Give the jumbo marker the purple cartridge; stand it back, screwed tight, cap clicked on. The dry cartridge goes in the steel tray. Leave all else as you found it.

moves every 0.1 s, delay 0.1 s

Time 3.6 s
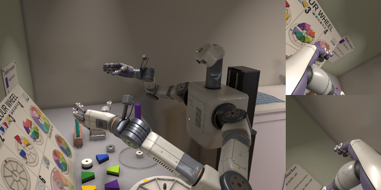C516 R453563579415502448448478583096t515488623i521606624m504606625r487607622l472604602e520616648 L456569450473489596596500528096t515512623i521394624m504394625r487393622l472396602e562617393

hold
R500499500 L500499500
R500496500e500496500 L500496500e500496500
R500492500e500492500 L500492500e500492500
R500488500e501488500 L500488500e500488500
R500485500e501484500 L500485500e500485500
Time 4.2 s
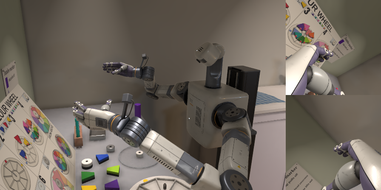C516 R453561579415502448448478583096t515488623i521606624m504606625r487607622l472604602e520615648 L455567450473489596596500528096t515512623i521394624m504394625r487393622l472396602e562615393

R500481500e501480500 L500481500e500481500
R500478500e500478500 L500478500e500478500
R500474500e498476499 L500474500e500475500
R500472500e496476498 L500472500e499474499
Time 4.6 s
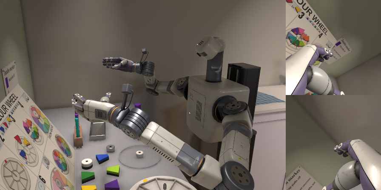C516 R453553579415502448448478583096t515488623i521606624m504606625r487607622l472604602e520607648 L455559450473489596596500528096t515512623i521394624m504394625r487393622l472396602e562607393

R500474500e497477498 L500474500e499476500
R500477500e499478499 L500477500e500478500
R500476500e499477500 L500476500e500477500
R501478500e500478500 L500478500e500478500
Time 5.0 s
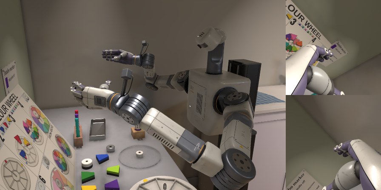C516 R453543579415502448448478583096t515488623i521606624m504606625r487607622l472604602e518597648 L455549450473489596596500528096t515512623i521394624m504394625r487393622l472396602e561597393

R500479500e500479500 L500479500e501478500
R500479500e500478500 L500479500e501478500
R500479500e500478500 L500478500e500478500
R500480500e500480500 L500480500e500480500
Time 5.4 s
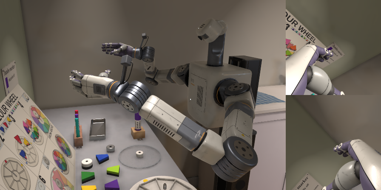C516 R453533579415502448448478583096t515488623i521606624m504606625r487607622l472604602e518588648 L455539450473489596596500528096t515512623i521394624m504394625r487393622l472396602e561588393

R500480500e500480500 L500480500e500480500
R500480500e500480500 L500480500e500480500
R500481500e500480500 L500480500e500481500
R500481500e501481500 L500481500e500481500
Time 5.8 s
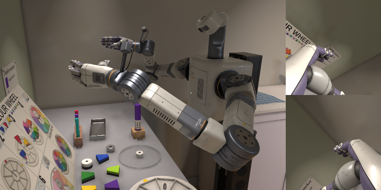C516 R453525579415502448448478583096t515488623i521606624m504606625r487607622l472604602e518580648 L455531450473489596596500528096t515512623i521394624m504394625r487393622l472396602e561579393

R500480500e500479500 L500480500e501480500
R500479500e500479500 L500480500e500480500
R500479500e500480500 L500480500e500480500
R500480500e501480500 L500480500e501480500
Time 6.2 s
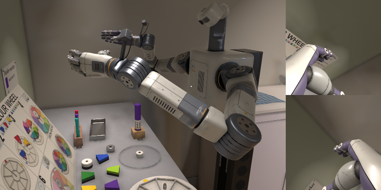C516 R453516579415502448448478583096t515488623i521606624m504606625r487607622l472604602e518571648 L455522450473489596596501528096t515512623i521394624m504394625r487393622l472396602e561571393

R500479500e501478500 L500478500e501478500
R500478500e500477500 L500478500e500478500
R500477500e499478500 L500478500e500478500
R500479500e500479500 L500479500e500479500
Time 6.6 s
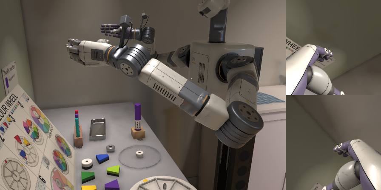C516 R453507579415502448448478583096t515488623i521606624m504606625r487607622l472604602e519562648 L455513450473489596596501528096t515512623i521394624m504394625r487393622l472396602e561562393

R500480500e501480500 L500480500e501479500
R500478500e500477500 L500478500e500478500
R500478500e500478500 L500478500e500478500
R500479500e500479500 L500479500e500479500
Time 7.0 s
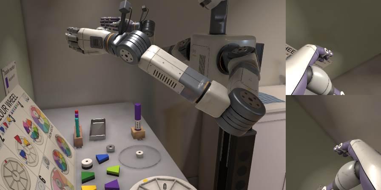C516 R453498579415502447448478583096t515488623i521606624m504606625r487607622l472604602e518553648 L455504450473489596596500528096t515512623i521394624m504394625r487393622l472396602e561553393

R500479500e500479500 L500479500e500479500
R500479500e500479500 L500479500e500479500
R500480500e501479500 L500480500e500479500
R500479500e501478501 L500479500e501478500
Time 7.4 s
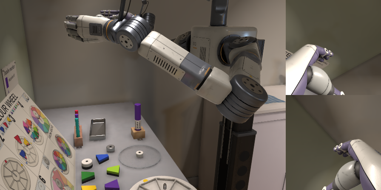C516 R453490579415502448448478583096t515488623i521606624m504606625r487607622l472604602e518544648 L455496450473489596596500528096t515512623i521394624m504394625r487393622l472396602e561544393

R500481500e502478501 L500480500e501479500
R500484500e504480502 L500484500e501482500
R500487500e503484502 L500488500e501486500
R500491500e501490501 L500492500e501491500
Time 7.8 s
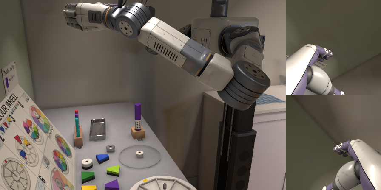C516 R453482579415502448448478583096t515488623i521606624m504606625r487607622l472604602e519536648 L455488450473489596596500528096t515512623i521394624m504394625r487393622l472396602e561535393

Re501495501 L500495499
hold
hold
hold
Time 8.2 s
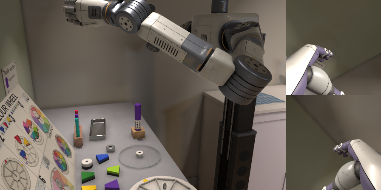C516 R453480579415502447448478583096t515488623i521606624m504606625r487607622l472604602e520533649 L456486450473489596596500528096t515512623i521394624m504394625r487393622l472396602e562533393

B500500494
B500500480
B500500463
R500500502 B500500449
B500500441
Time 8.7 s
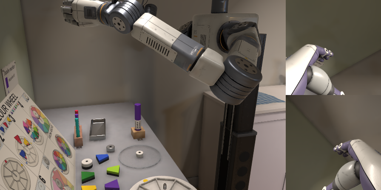C516 R456479586412502452453478586096t515488623i521606624m504606625r487607622l472604602e527533653 L451486458478489597598500522096t515512623i521394624m504394625r487393622l472396602e554533395

B500500442
B500500449
B500500463
B500500481
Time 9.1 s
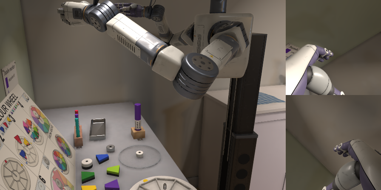C516 R468480610405502468468478592096t515488623i521606624m504606625r487607622l472604602e549533663 L441485485495489599600500505096t515512623i521394624m504394625r487393622l472396602e532533404

hold
hold
hold
L500500501
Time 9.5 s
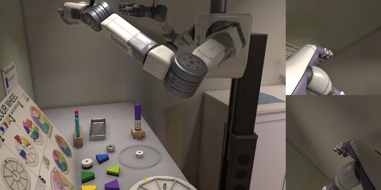C516 R471479614404502471472478593096t515488623i521606624m504606625r487607622l472604602e554533664 L440485489498489599600500502096t515512623i521394624m504394625r487393622l472396602e528533406

hold
hold
hold
hold
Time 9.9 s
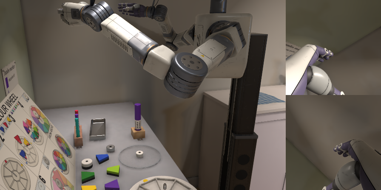C516 R471479614404502471472478593096t515488623i521606624m504606625r487607622l472604602e553533664 L440485489498489599600500502096t515512623i521394624m504394625r487393622l472396602e528533406

hold
hold
Li501500500r500513502l500503502
Li502500500m501500500r501546492l502524507
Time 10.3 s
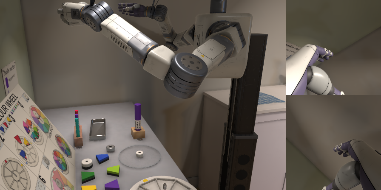C516 R471479614404502471472478593096t515488623i521606624m504606625r487607622l472604602e553533664 L440485489498489599600500502096t515512623i521394624m504394625r487393622l472396602e528533406

Li502500500m502500500r502561468l506556494
Lr502549450l507561465
Lr501520456l504538454
Lr501504476l501509465
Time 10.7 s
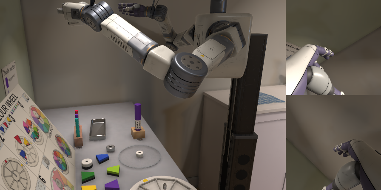C516 R471479614404502471472478593096t515488623i521606624m504606625r487607622l472604602e554533664 L440485489498489599600500502096t515512623i523395624m506394625r489456592l477452596e528533406

Ll500500488
Lr501501497l501500498
Lr500500498l501500498
Ri501500500r500487501l500497502 Ll500499497
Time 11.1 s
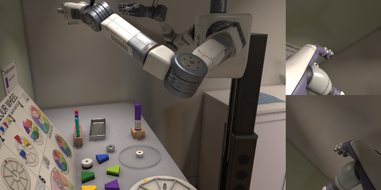C516 R471479614404502471472478593096t515488623i521606624m504606625r487607622l472604602e553533664 L440485489498489599600500502096t515512623i523394624m506394625r490460568l479462563e528533406

Ri502500500m501500500r500460494l502476507 Ll500499497
Ri502500500m502500500r502439468l506444494
Rm502500500r503449451l507439465
Rr502475457l504462454
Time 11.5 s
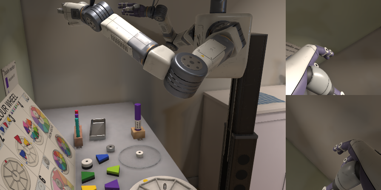C516 R471479614404502471472478593096t515488623i523605624m505606625r488552603l476561605e553533664 L440485489498489599600500502096t515512623i523394624m506394625r490460566l478461560e528533406

Rr501495478l501491465
Rl500500488
Rr500500495l501501495
Rr500501495 L500499500501500500500
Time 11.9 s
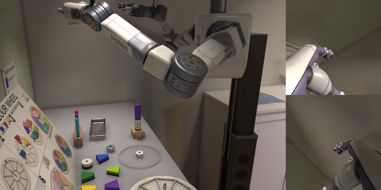C516 R471479614404502471472478593096t515488623i523606624m506606625r490540571l478538562e553533664 L440485489498489599600500502096t515512623i523394624m506394625r490460566l478461560e528533406

Rr500500498 L501497500504501498500
Rr500500498 L503494500508502495500
Rr500500499 L505490500514503492500
L506487499520505489500
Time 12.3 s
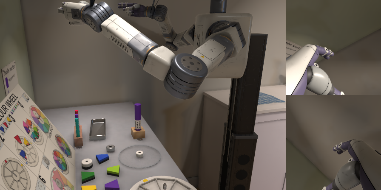C516 R471479614404502471472478593096t515488623i523606624m506606625r490540567l479539560e553533664 L441483489499481598600496500096t515512623i523394624m506394625r490460566l478461560e528534406

L507484497525507486500
L506481493530508482500
L505481489535509478500
L504482483539511475500
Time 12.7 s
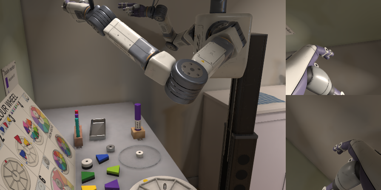C516 R471479614404502471472478593096t515488623i523606624m506606625r490540566l479539560e553533664 L443475487500446584596477485096t515512623i523394624m506394625r490460566l478461560e528538407

L502486478543514472500
L498492473546516469500
L494499470550518466500
L491509469552519464500
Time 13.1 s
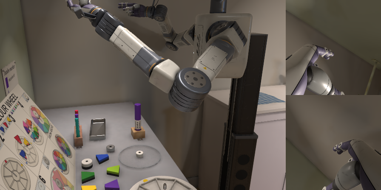C516 R471479614404502471472478593096t515488623i523606624m506606625r490540566l479539560e554533664 L443468475480409537575462446096t515512623i523394624m506394625r490460566l478461560e531544408

L488520469554520462500
L487532472556521461500
L488544478557522460500
L490557485558522457500
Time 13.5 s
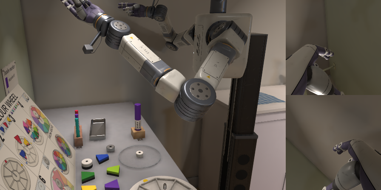C516 R471479614404502471472478593096t515488623i523606624m506606625r490540566l479539560e554533664 L436479460434428481536492407096t515512623i523394624m506394625r490460566l478461560e536551409

L494567494557521456500
L500577504556519455500
L508583513555518454500e521528510
L516584520553515454500e523527510
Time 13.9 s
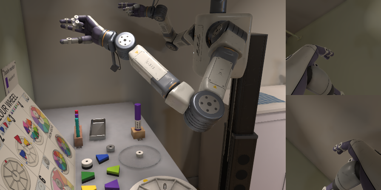C516 R471479614404502471472478593096t515488623i523606624m506606625r490540566l479539560e554533664 L433511459403505476523551417096t515512623i523394624m506394625r490460566l478461560e543561411

L525584526550513453500e526525510
L533580530548512453500e528523510
L540572532545510454500e529521510
L544564532541508455500e529519509
